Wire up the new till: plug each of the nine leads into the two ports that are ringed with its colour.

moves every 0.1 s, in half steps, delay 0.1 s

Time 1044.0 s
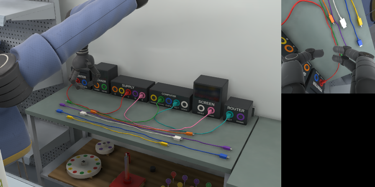C525 R423684657501600499413500451023t500477658i515522660m485522660e489553583

R409552515502470501500
R426562512502474501500
R443560509502478501500
R466536503500488500500
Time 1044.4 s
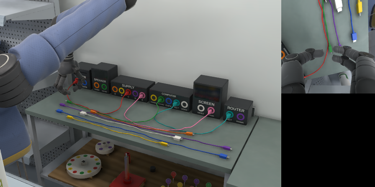C525 R404694660500600500425500434023t500477658i515522660m485522660e478559596

hold
hold
R498496499502500501500
R501500498502498501500
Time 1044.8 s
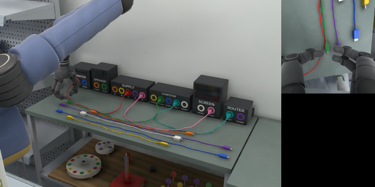C525 R400698661500600500428500430023t500477658i515522660m485522660e475563599

R516504491500492500500
R529506483500486500500e519494484
R537508479500484500500
R539508476500484500500
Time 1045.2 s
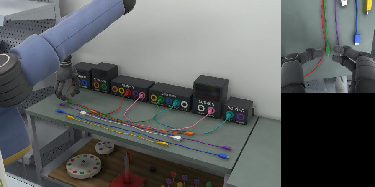C525 R404699659500600500433500426023t500477658i515522660m485522660e478562597

R538510477500482500500
R537510479500482500500
R531514483500486500500
R526516487501488498500
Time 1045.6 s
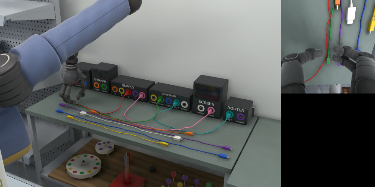C525 R412702654499600500442500418023t500477658i515522660m485522660e484562592

R514520490
R500522497
R484516509
R471506517e477506523
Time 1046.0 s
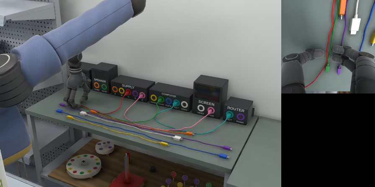C525 R416706652500600501447500415023t500477658i515522660m485522660e486564591

R466498520
R465498519
R465498519500500500500
R467498519
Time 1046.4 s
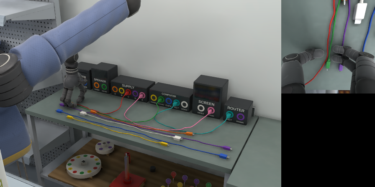C525 R410707656500600501447500415023t500477658i515522660m485522660e481565596

R471496517
R478496511
R487496505
Rm500499500
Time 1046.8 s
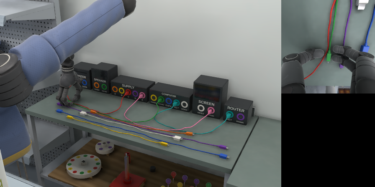C525 R405707660500600500447500415023t500477658i515522660m485522660e477566599

R497498500
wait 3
Rt500505500i500495500m500495500
hold
Ri500495500m500495500
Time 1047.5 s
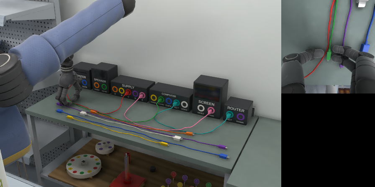C525 R404707660500600501447500415020t500478658i515521660m485521660e477566600

Rt500503500i500495500m500495500
Rt500503500i500495500m500495500
Rt500503500i500495500m500495500
Rt500504500i500495500m500495500
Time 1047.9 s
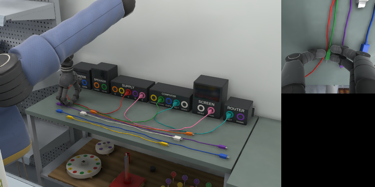C525 R404707660500600500447500415009t500483659i515514660m485514660e477566599

Rt500499500i500499500m500499500
Rt500509495i500492496m500492496
Rt500518488i500485491m500485491
Rt500524484i500481488m500480488
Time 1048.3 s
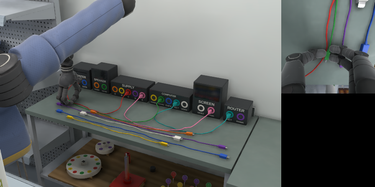C525 R404707660500600501447500415006t500484659i515512660m485512660e477566599

Ri500481488
hold
Rt500523484m500479487
hold
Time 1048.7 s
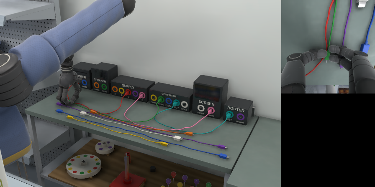C525 R404707660500600501447500415003t500486658i515510660m485513661e477566599

Ri500481488
hold
hold
hold
hold
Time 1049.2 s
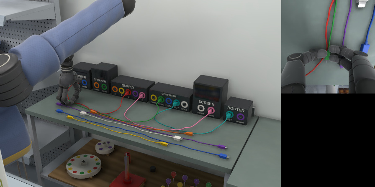C525 R404707660500600501447500415003t500486659i515510660m485513661e477566599

R500492497
R507482493
R514474490
R516468487
R514466488
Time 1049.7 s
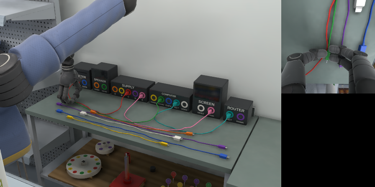C525 R406704659500600501447500415003t500486659i515510660m485513661e478564597

R507466493e505476486
R501476498
R498486499
R498496499
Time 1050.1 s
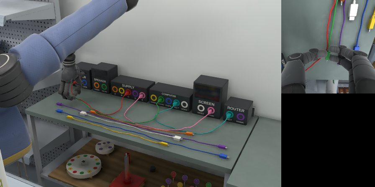C525 R408698657500600501447501415003t500486658i515510660m485513661e480559594

hold
hold
hold
hold
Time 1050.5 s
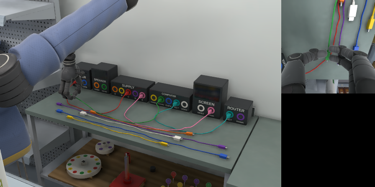C525 R408697657500600501447500415003t500486658i515510660m485513661e480558594

hold
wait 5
R500496500500502500500
R507488505498514499500
R515478510498528499500
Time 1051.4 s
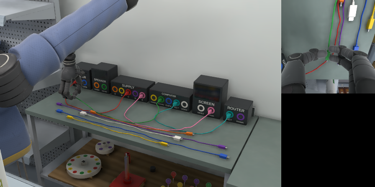C525 R409697657500600500446500416003t500486658i515510660m485513661e480558594

R520474514498536499500
R521476512498536499500
R519482511498536499500
R518486510500536497500e505502496
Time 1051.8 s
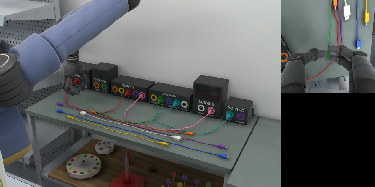C525 R413693660500600499426499432003t500486658i515510660m485513661e482558592

R518488510500536497500e504504498
R516490509498534499500e507508497
R514494508498536499500e512514496
R516494509498536499500e512514496
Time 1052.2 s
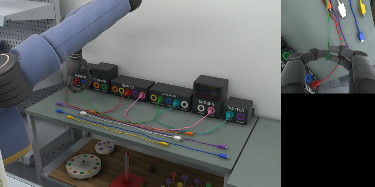C525 R417691662501600498411500454003t500486658i515510660m485513661e484559591

R516494509498536499500e509514497
R515496506498536499500e509514497
R515498506498536499500e512518496
R516498509500536500500e512516496
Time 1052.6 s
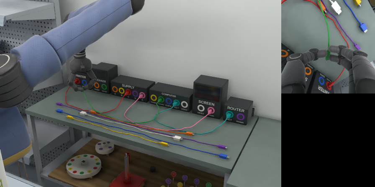C525 R421690663501600497402500479003t500486658i515510660m485513661e486561590

R516502509500534500500
R516502509498534499500
R518502510497536500500
R521502512497536500500
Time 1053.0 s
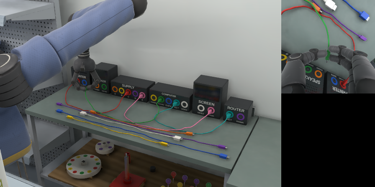C525 R425691665500600496400500505003t500486658i515510660m485513661e488564590

R524508514500536500500
R528514519500536500500
R533520526500534500500e505526503
R534522528498530499500
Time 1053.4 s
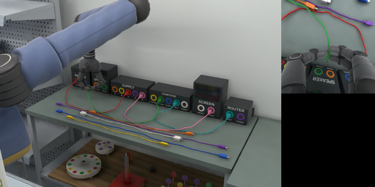C525 R431693669498600495405499531003t500486658i515510660m485513661e491569589

R522516518498520499500
R505504506
hold
hold
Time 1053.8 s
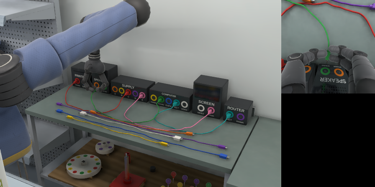C525 R436696672497600494409500543003t500486658i515510660m485513661e491572590

hold
hold
R505496511
R512496521
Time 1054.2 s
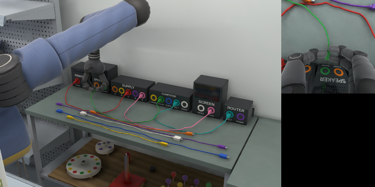C525 R436696672497600494409500542003t500486658i515510660m485513661e491572590

R513494526502500501500
R513494524
R511494520501500498500
R507498515
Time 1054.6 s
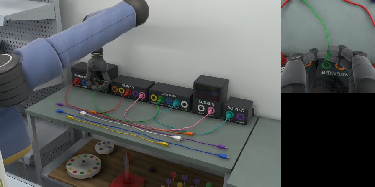C525 R439696677497600495409499542003t500486658i515510660m485513661e490573591

R503502509
R503506507
R503508507
R501508508
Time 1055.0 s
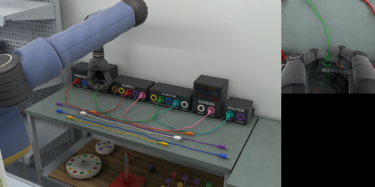C525 R440697680497600495409500542003t500486658i515510660m485513661e489573592

R501506506
R500504503
R503502502
hold
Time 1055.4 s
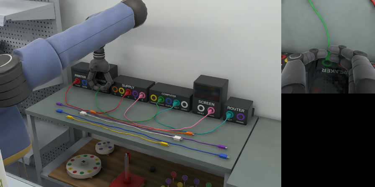C525 R441698681497600495409500542003t500486658i515510660m485513661e488574593

R499498502
R495498504
R498498503
R502498504
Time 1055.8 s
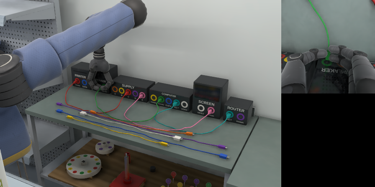C525 R441698681498600495409500542003t500486659i515510660m485513661e488575593

R504496505
R504496505
R502498504
hold
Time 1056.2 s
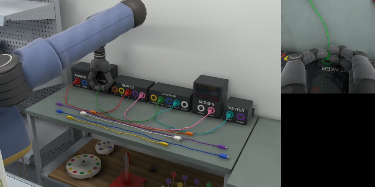C525 R441698682497600495409500542003t500486658i515510660m485513661e487575593

hold
R504498505503500500500
R506498509
R506496512
R507496515501502498500
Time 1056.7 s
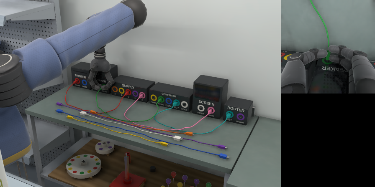C525 R442698682498600496409499542003t500486658i515510660m485513661e488575593

R509496516
R509496516501502498500
R509496516
hold
